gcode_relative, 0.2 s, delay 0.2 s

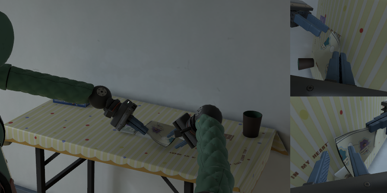R 732 490 59, -29 68 -68, -48 51 72, 37. L 649 588 64, 66 -56 -49, -37 32 -87, 2. Camera 154 -951 839, 29 88 -37, 95 -30 1

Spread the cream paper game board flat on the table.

T1 G91 G1 X-4.1 Y6.3 Z-1.4 A0.4 B-0.2 C0.1 S37.0
T2 G91 G1 X0.1 Y-0.1 Z0.0 A0.0 B0.0 C0.0 S0.0
